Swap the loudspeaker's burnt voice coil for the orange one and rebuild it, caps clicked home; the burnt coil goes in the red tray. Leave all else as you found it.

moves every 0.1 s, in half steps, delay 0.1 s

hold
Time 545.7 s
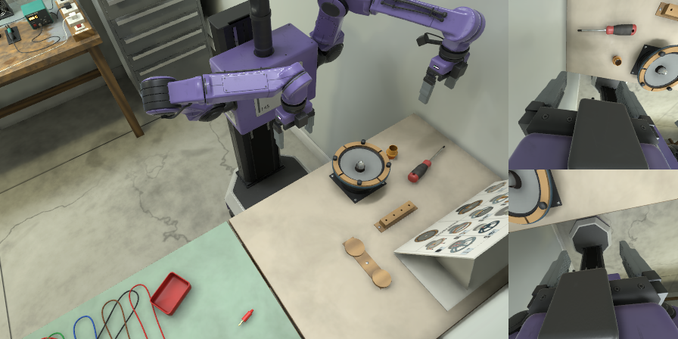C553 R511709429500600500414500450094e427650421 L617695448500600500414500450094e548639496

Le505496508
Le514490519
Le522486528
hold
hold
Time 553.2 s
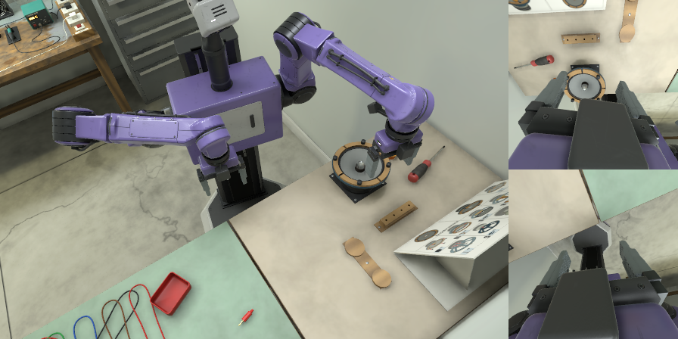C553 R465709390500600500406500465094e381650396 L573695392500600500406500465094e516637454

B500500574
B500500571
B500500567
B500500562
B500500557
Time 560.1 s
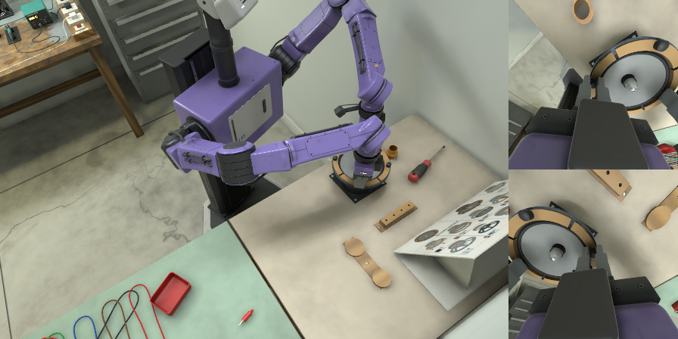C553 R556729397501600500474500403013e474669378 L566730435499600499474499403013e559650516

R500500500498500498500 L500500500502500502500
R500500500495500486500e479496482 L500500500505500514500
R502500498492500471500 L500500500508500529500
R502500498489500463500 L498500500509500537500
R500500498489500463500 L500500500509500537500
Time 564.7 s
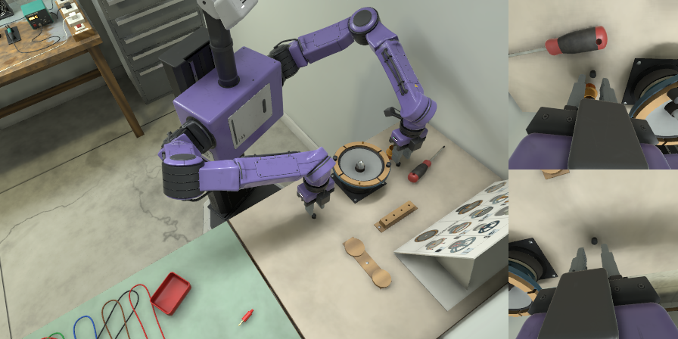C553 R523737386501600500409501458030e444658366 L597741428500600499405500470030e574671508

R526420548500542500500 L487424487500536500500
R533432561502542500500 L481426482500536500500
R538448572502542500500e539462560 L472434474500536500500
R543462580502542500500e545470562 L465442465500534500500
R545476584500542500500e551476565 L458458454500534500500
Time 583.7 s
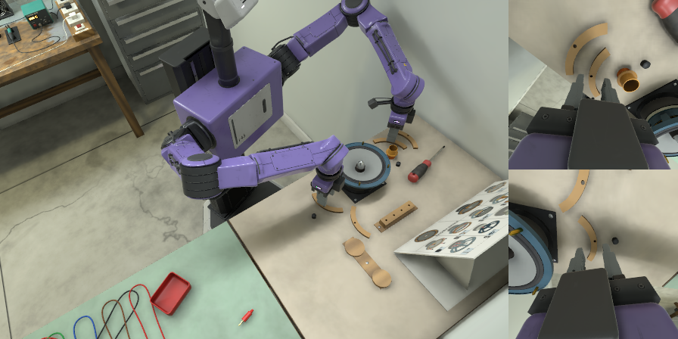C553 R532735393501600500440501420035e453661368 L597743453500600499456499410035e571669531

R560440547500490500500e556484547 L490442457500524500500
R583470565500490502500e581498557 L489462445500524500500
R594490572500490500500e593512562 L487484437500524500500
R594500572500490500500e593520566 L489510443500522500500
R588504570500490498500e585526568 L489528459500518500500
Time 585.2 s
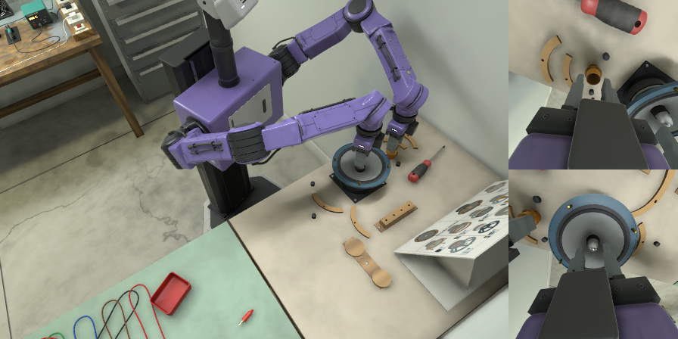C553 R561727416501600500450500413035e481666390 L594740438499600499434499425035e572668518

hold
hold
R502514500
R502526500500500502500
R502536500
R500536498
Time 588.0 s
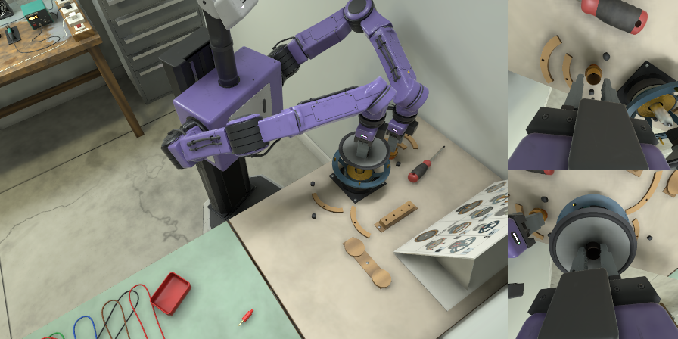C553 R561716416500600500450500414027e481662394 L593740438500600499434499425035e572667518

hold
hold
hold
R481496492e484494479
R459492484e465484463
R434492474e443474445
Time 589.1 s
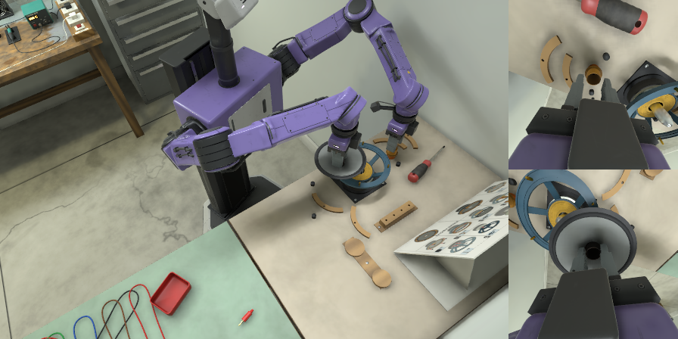C553 R537716407501600500450500414027e459656376 L593740438499600499434499425035e572668518

R399546461e412510444
R409564464e424522447
R428582472e446530455
R446592479e467534461
R467590487e488534471
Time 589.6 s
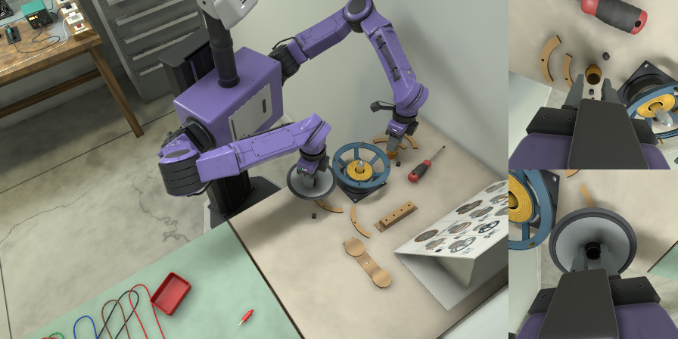C553 R518731399501600500450500414027e444661364 L593740438499600499434499425035e572668518

R484580495498498500500e504530480
R494562497
R498542500
R498522500500500500500
hold
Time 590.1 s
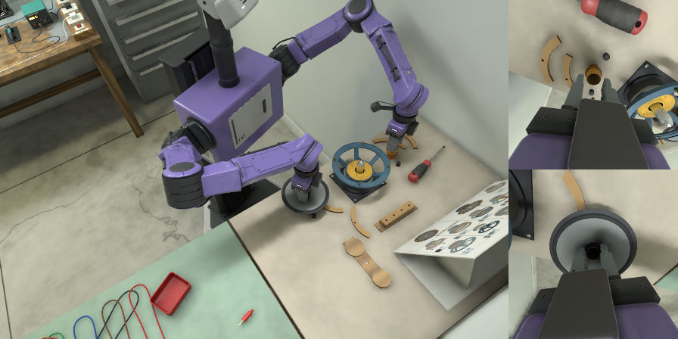C553 R516744398501600499450500413028e445665362 L593740438499600499434499425035e572668518

hold
hold
L500514498502502498500
L500526496
L500532498
L500528498
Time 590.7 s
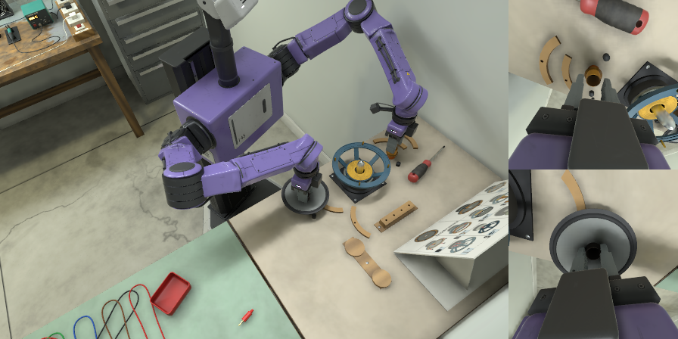C553 R516744398501600499450500413027e445665362 L593743438500600500433500426035e573668516

hold
hold
L500502500
R500502500500500500508 L500500500500500500490
hold
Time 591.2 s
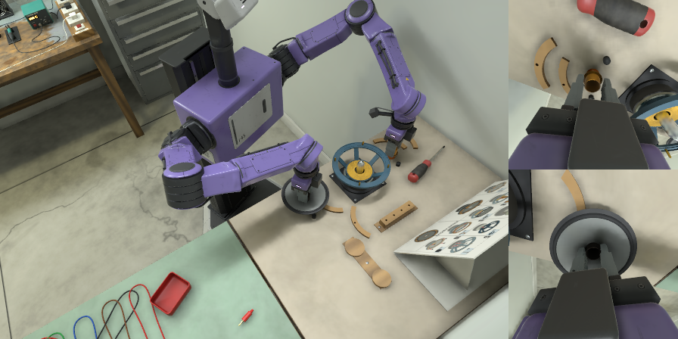C553 R516744398501600499450500413032e445665362 L593746438500600500433500426035e573669516

L500500500
hold
R500496502 L500496500
R500480502502500500500 L500478500500500500497
R500462500504500498500 L498452500
R498454498515500491500 L493420493e488476505
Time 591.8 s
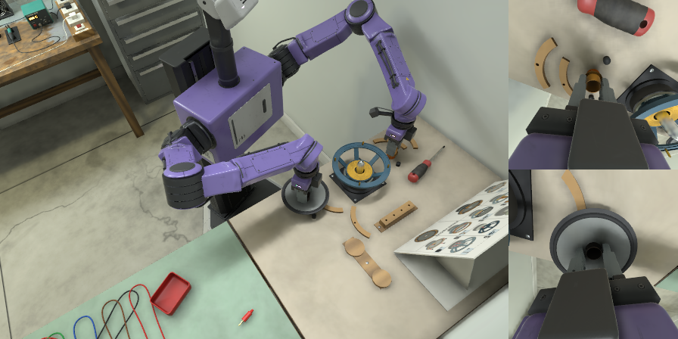C553 R516743399501600500450500413035e444664362 L594744438500600500433500426028e572667516

R496460496523500486500 L485398487
R491470487532500483500e431542464 L471392469
R490478481534500481500e427554464 L456400454
R486484477534500481500e425558467 L439418437
R486490477534500481500e426558474 L426434425
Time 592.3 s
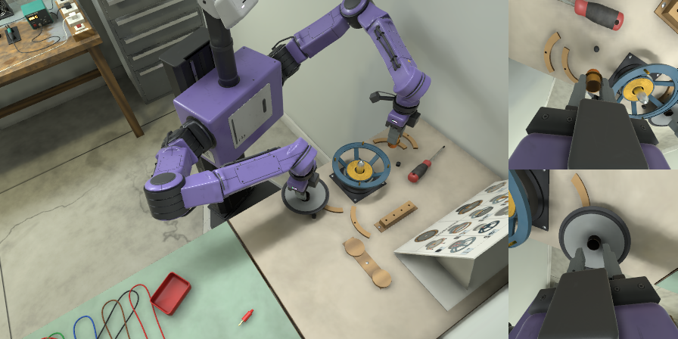C553 R515735396512597520452523416035e429672355 L588722432500600500433500426028e567659512

R486492475534500481500e429558480 L419456417
R486494475534500481500 L415470412
R486496473532500481500 L413484410
R484498473532500481500 L411494410e465490419
R484498475532500481500 L411500410498500502500e465500419
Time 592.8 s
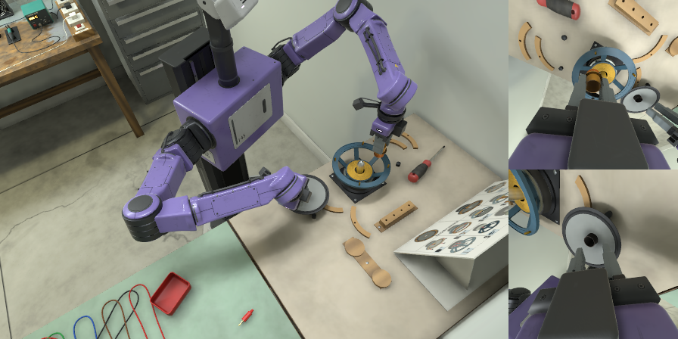C553 R512733391526586544457551425035e414685352 L569714413500600501433501426028e558653493

R486498475534500481488 L411506410e463506417
R486500475534500483500 L413514410e457510416
R486500473534500481500 L415524412e455516416
R484502473532500481500 L419540417e457526418
R484506475532500481500 L424556421e459534422
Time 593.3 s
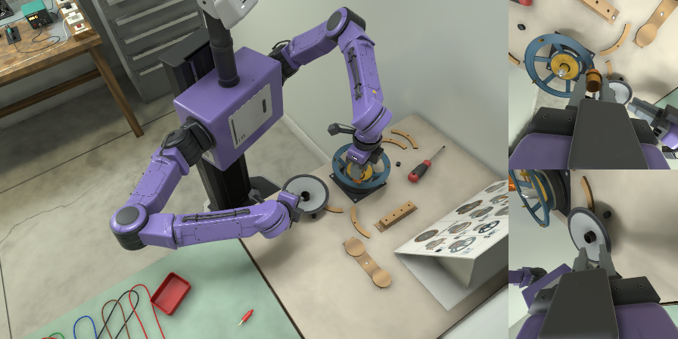C553 R509733385538567564467574442023e403694353 L550717392500600501433500426028e549656474

R486510477534498481500 L436578432e468542429
R488514479534498481500 L449594445e477546440
R492518481534500481500 L465604463e490544455
R493522485532500483500 L480604478e499542468
R495524492527500484500 L493586489
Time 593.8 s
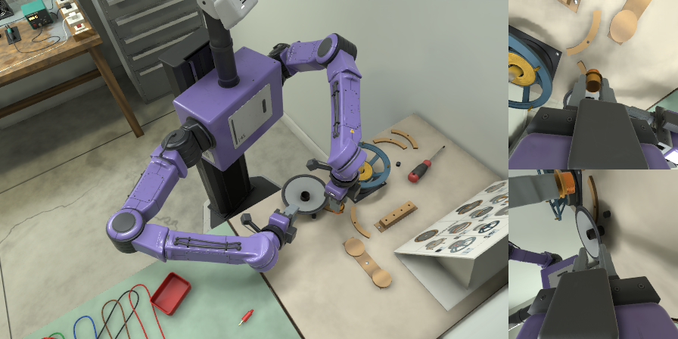C553 R506736379546542579480591463023e400700354 L537735379500600501433500426028e544666461

R496524496523500488500 L500564498
R498516498515500491500 L502532500
L502514502
hold
hold
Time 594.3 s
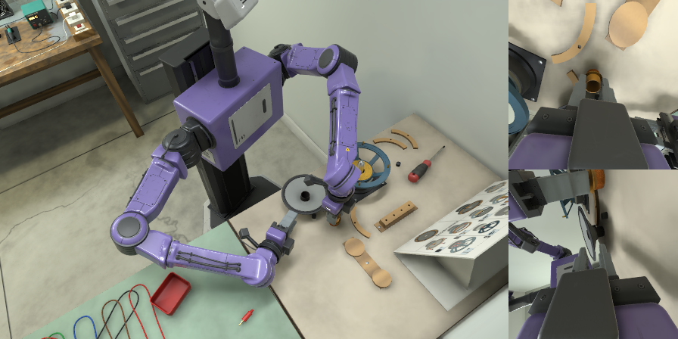C553 R505740378548527583487596476023e400703353 L536746379500600500433500426028e544669459

hold
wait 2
R509504517500500502500
R517508534
R522512544
R524512544
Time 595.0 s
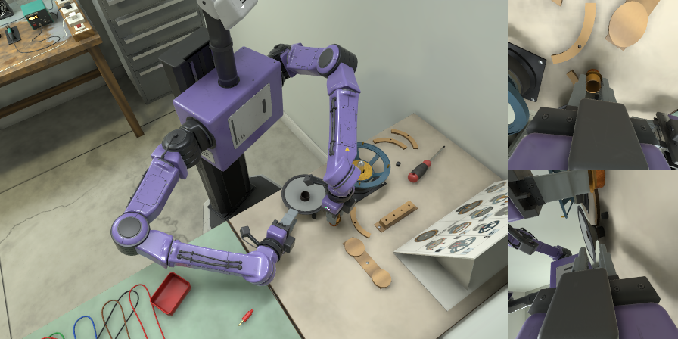C553 R507741382548528583486596476023e402703353 L536746379500600500433500426028e544669459

R519510536
R514508525
R509504515
hold
hold
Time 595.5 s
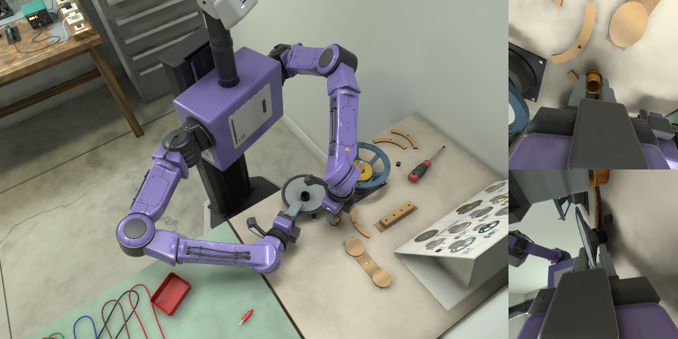C553 R510742388548528583486596476023e405703352 L537746379500600500433500426028e544669459

R500500500500500500483 L500502500500500500507
hold
hold
R500502500500500500497
R500500500 L500494500
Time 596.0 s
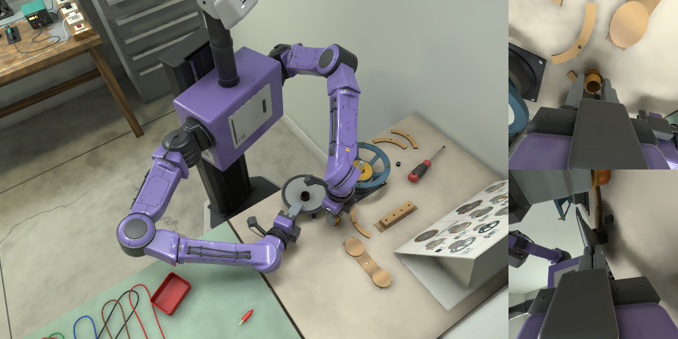C553 R510742389548527583486596476007e405703352 L537746379500600500433500426035e544669459

R500498500 L500472500500498500500
R500492500 L504444502
R500486500 L513416515500494500500
R500482500 L525400532500492500493e510452543
L543408556500490500500e527448565
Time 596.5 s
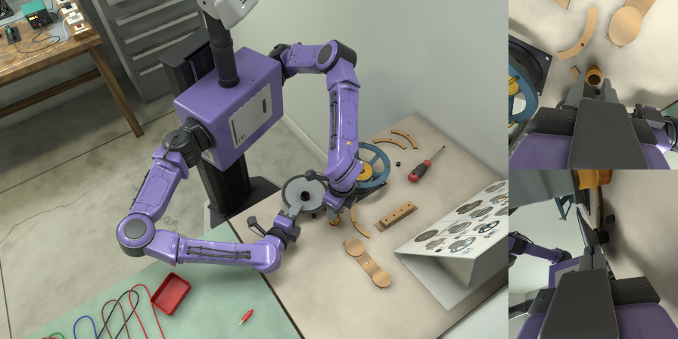C553 R510741388548527583486596476007e404702352 L538736380500600500435500424032e544662463

L560426575500490500500e537452579
R500498502 L572452591500490500500e544458590
L578472597502490500500e546468594
R500498500 L580486601502490500500e546476596
L582496601502488500500e542484596
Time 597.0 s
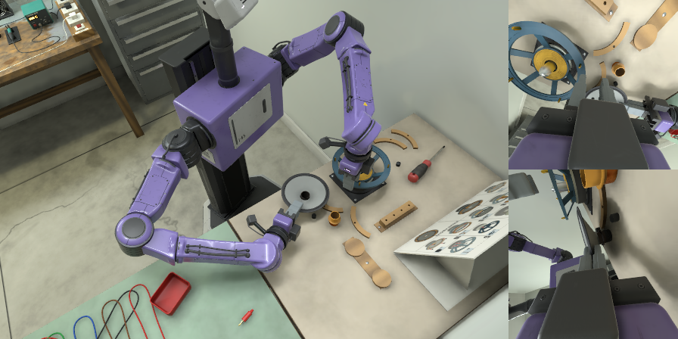C553 R510740388548528583486596476007e404702352 L552722398500600499441499419028e554653483

L582500601502488500500e540492598
L581502603502488500500
L581502603502490500500
L581504603502490500500e528508595
L582508601502490500500e526516593
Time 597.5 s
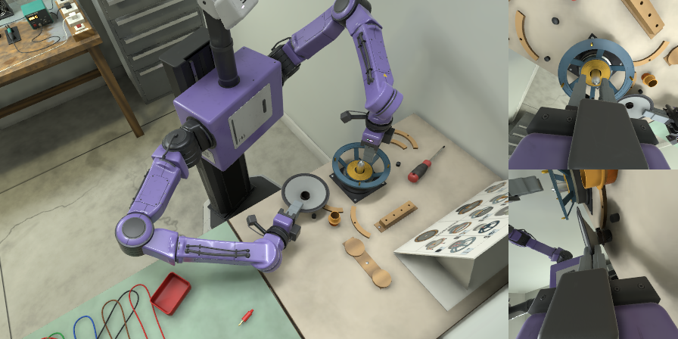C553 R510739388548528583486596476007e404702352 L570722420500600499448499414028e561653505

L582514601502490500500e524522590
L580524601502490500500e521528586
L578536597502490500500e519534582
L570556590502488500500e520540572
L563574580502488500500e521544560
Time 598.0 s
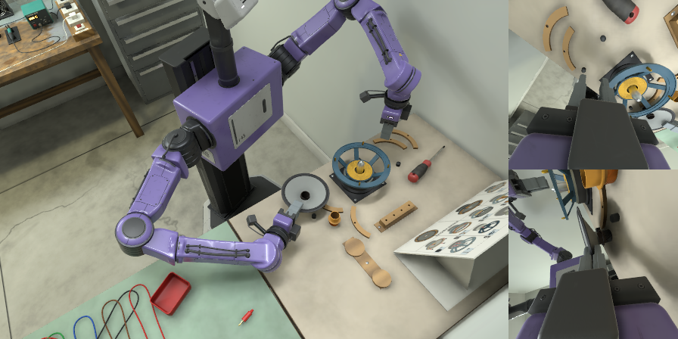C553 R510740388548528583486596476007e404702352 L588727443500600499455499411028e566659524

L549592560500490498500e520546542
L534600543500490498500e520542524
L520588524e517534510
L509566513502494500500
L502536504
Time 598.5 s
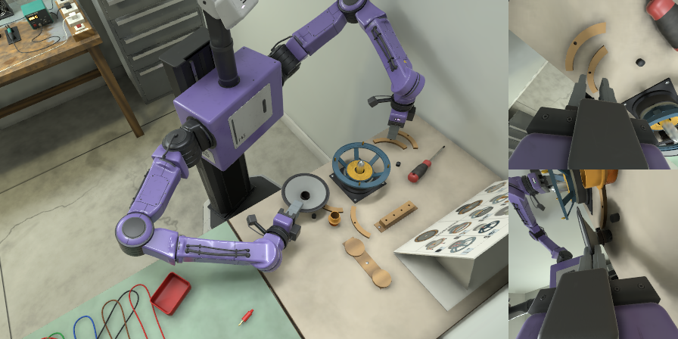C553 R511739388548528583486596476007e404702352 L597746454500600499462499408028e570668530

hold
hold
L500500500
hold
R500498500
R500486500
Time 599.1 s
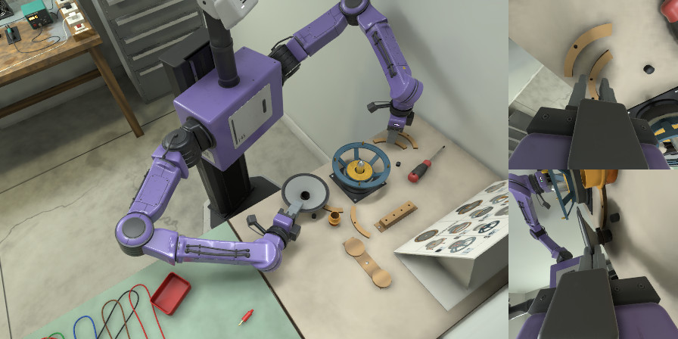C553 R510739388548528583486596476007e404702352 L597749454500600500463500407028e571668529

R502472498
R515470485
R533476469
R557486447
R572494432e576498482
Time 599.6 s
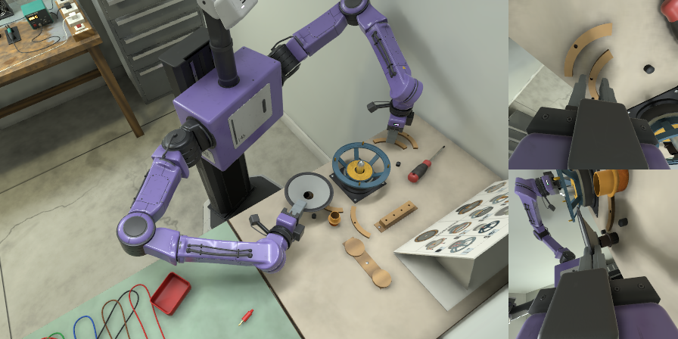C553 R515734383548528583486596476007e409700351 L597749454500600500463500407028e571668529

R577500426e584504485
R572504430
R557506447
R539508463
R520508480
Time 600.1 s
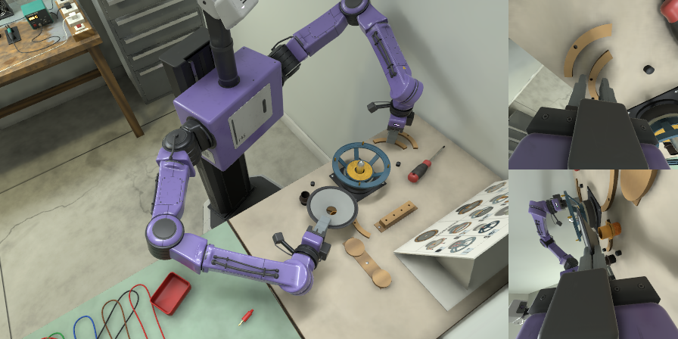C553 R530735370547527584486596476007e426701348 L597749454500600500463500407028e571668529

hold
hold
R500500500
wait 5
R500500500502500500500
R500500500504500498500
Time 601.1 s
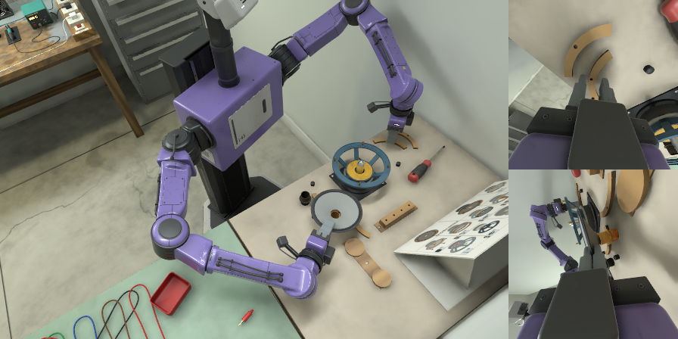C553 R531736369548527583486596476007e427701348 L597749454500600500463500407028e571668529

R500506500
R500510500
R500514500
R500516500
R500522500
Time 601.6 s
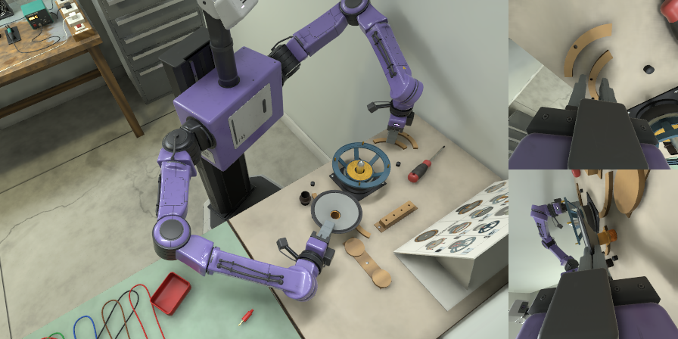C553 R531738369548526584487597478007e428703348 L597749454500600500463500407028e571668529

R498524500
R500524500
R500518500
R500512500
hold
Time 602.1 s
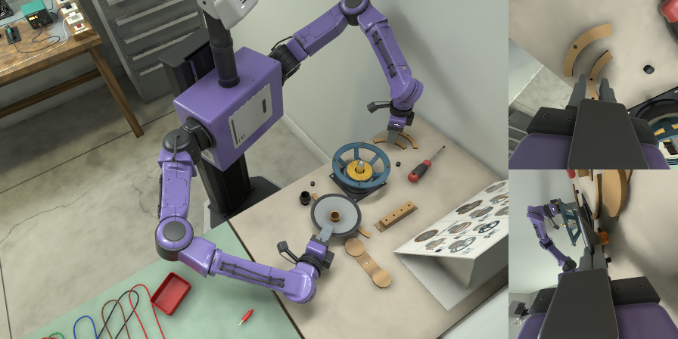C553 R531742369548525584487597478007e429704349 L597749454500600500463500407028e571668529

hold
R500502500
hold
R500502500500500500516
hold
hold
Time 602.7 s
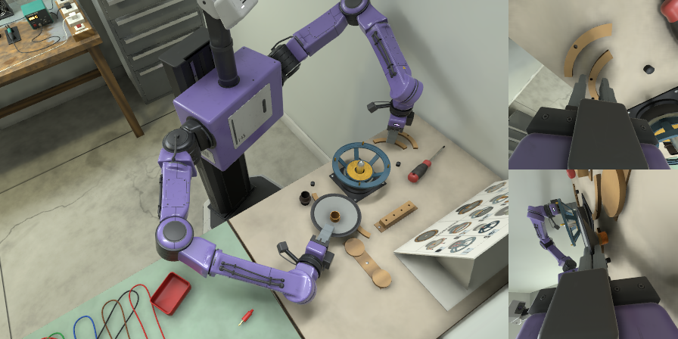C553 R531743368548525584487597479020e429705349 L597749454500600500463500407028e571668529

hold
R498498500
R493496489
R484492475
R476486456
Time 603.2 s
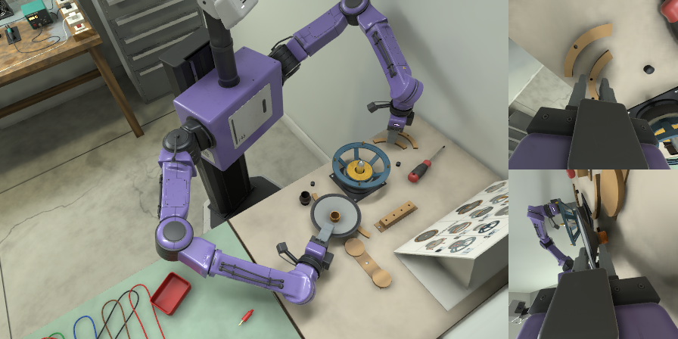C553 R530742367548525584487597478023e428704349 L597749454500600500463500407028e571668529

R468480447498500502512
R477476460487500509500
R490472481475500516500
R502472504464500519500
R507472515462500521500e492458503
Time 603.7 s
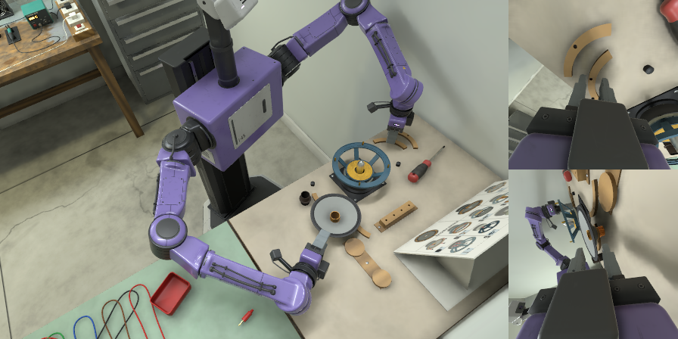C553 R526737360546539580480592466035e425698349 L597749454500600500463500407028e571668529

R510478519462500521500e502456504
R514482523462500521500e512454505
R516488525462500521500
R518492530462500523500
R516496529462500523500
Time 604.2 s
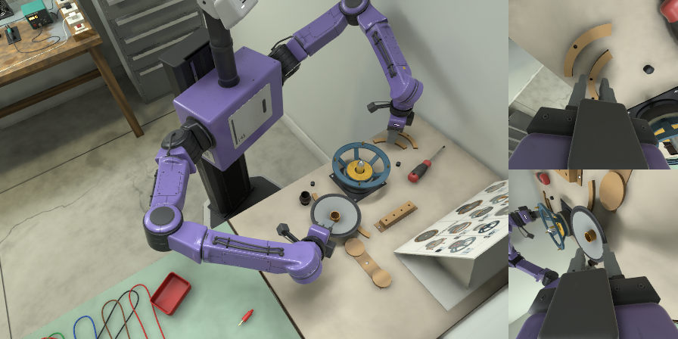C553 R529733365537568564466574441035e428688350 L597749454500600500463500407028e571668529

R518498530462500521500
R516500529462500521500
R516500527462500521500
R516502527464500521500
R518504528464500521500e552454529
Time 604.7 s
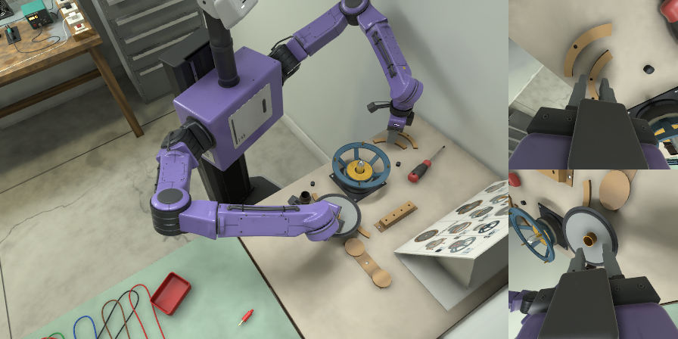C553 R533733372524588541456547424035e436676354 L597749454500600500463500407028e571668529

R516506527462500521500e555454533
R516508527462500521500e559456537
R514512525462500521500e563456542
R514518523462500521500e564462546
R511524515466500519500
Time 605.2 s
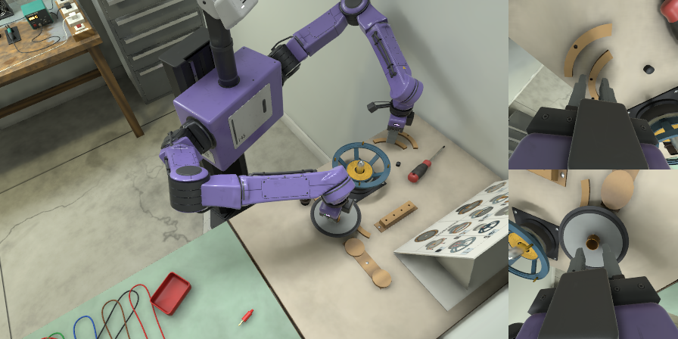C553 R536736377508599513451515414035e450666363 L597749454500600500463500407028e571668529

R505530508473500516500
R502522504483500509500
hold
hold
hold
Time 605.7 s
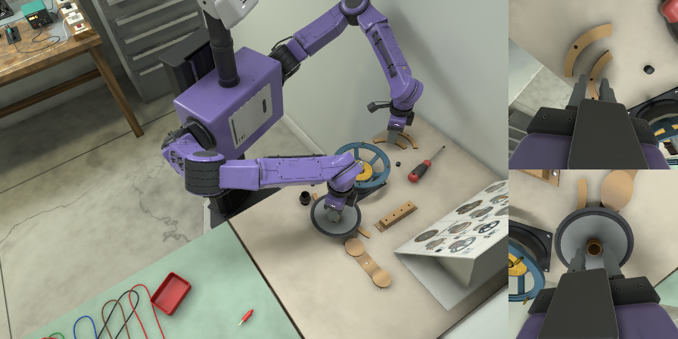C553 R537740379501600500450500413035e456663368 L597749454500600500463500407028e571668529

hold
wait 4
R498510500500500502500
R496520500500500504500
R496524500
R498520500
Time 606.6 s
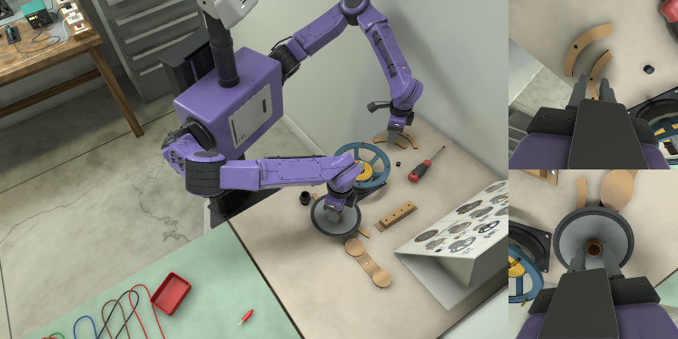C553 R536742379500600500450500413035e457664368 L597749454500600500463500407028e571668529

R500512500
hold
hold
R500500500500500500490
hold
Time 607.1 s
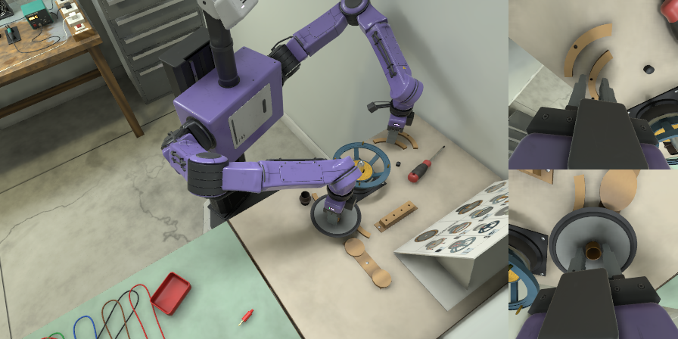C553 R536744379499600500450500413035e457665368 L597749454500600500463500407028e571668529

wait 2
R500498500
R500484500
R500464500
R502440504e489480507
R503422508e489476513
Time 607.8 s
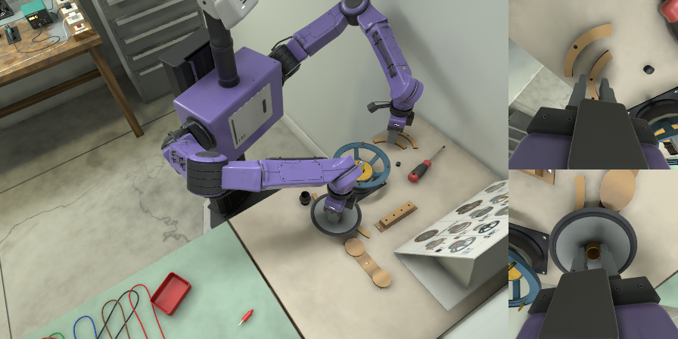C553 R537740379499600500450500413028e456662368 L597749454500600500463500407028e571668529

R512408521e498470524
R525402536e509466537
R539412558500500500500e530470547
R550428575e544476554
R557450587500500498500e555486559
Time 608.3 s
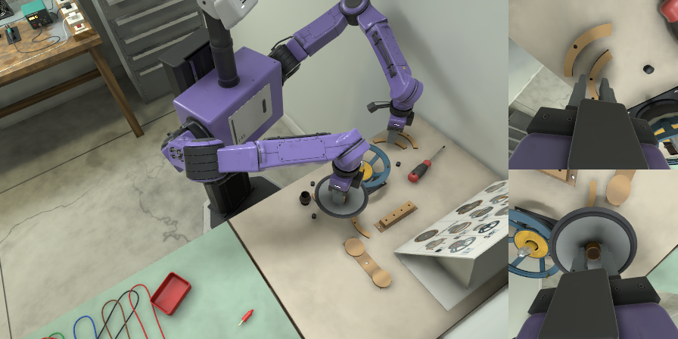C553 R541721386500600500450500413028e460656377 L597749454500600500463500407028e571668529

R562466596e561494563
R564482596e565504566
R562492596e567510566
R555500583e559516559
R546506570
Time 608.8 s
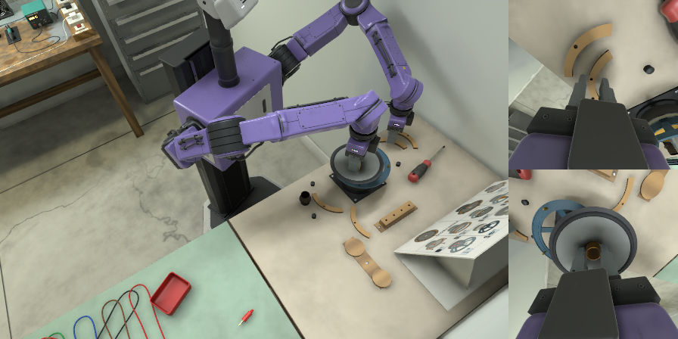C553 R555715407500600500450500413028e474657391 L597749454500600500463500407028e571668529

R532510549
R520516530
hold
hold
hold
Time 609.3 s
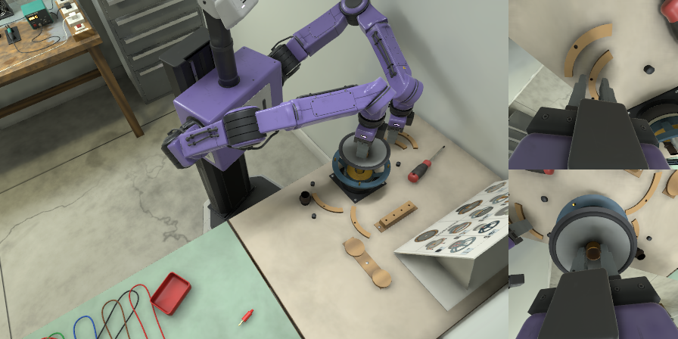C553 R561717416500600500450500413028e479659397 L597749454500600500463500407028e571668529

R500500500
hold
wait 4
R500504500
R500510500
R500524500498500502500
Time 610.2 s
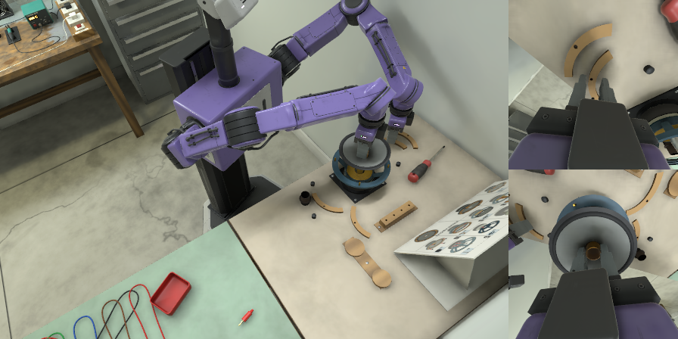C553 R561718416500600500450500413028e479659396 L597749454500600500463500407028e571668529

R500536500
R500546500
R500548500
R500542498
R500534500e505514488
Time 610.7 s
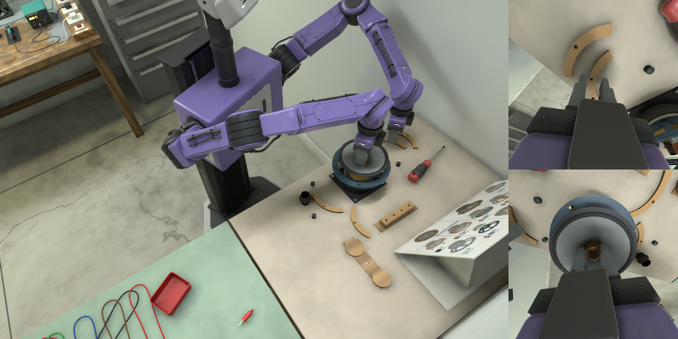C553 R561727416499600499450499413028e481661396 L597749454500600500463500407028e571668529

R500528500
R500524502
R498522500
R496520500
R496516500
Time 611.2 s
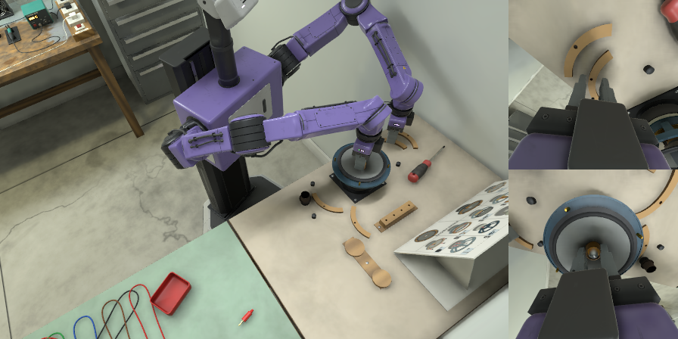C553 R561733416500600499450499413028e482664394 L597749454500600500463500407028e571668529

R498514500
R500512500
R500510500
R500508500
hold
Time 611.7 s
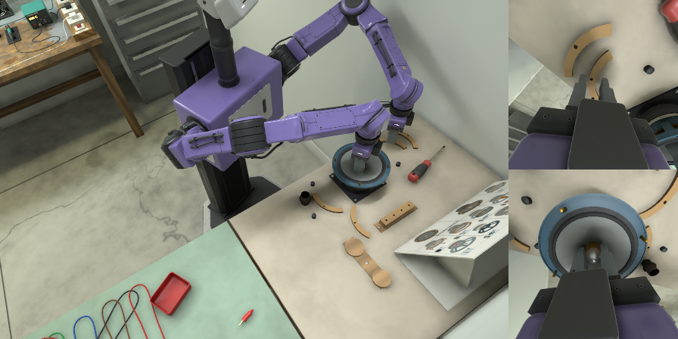C553 R561735416500600499450499413028e482664394 L597749454500600500463500407028e571668529

hold
hold
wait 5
R498502500500500500507
hold
hold
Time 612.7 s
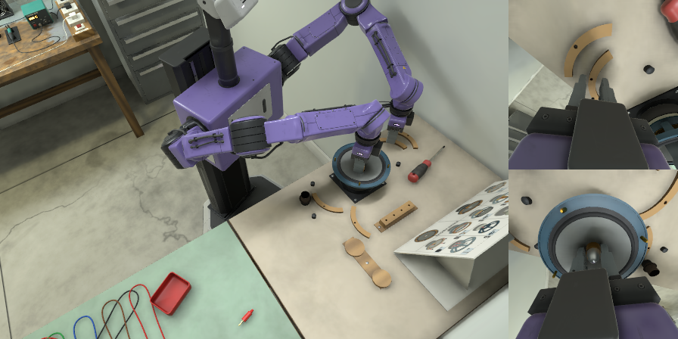C553 R561736416500600499450499413035e482664394 L597749454500600500463500407028e571668529

R500500500
R500486500
R500460500
R487436491
R464426473500504500500
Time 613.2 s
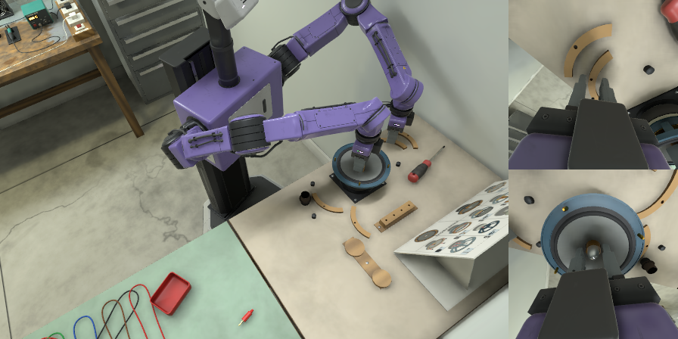C553 R561730416500600499450499413035e480662394 L597749454500600500463500407028e571668529

R438440452500508500500e436456456
R415466434502510500500e417460437
R404494423502510500493e408468430
R399512419500510500500e404476431
R406536428500510500500e413490438
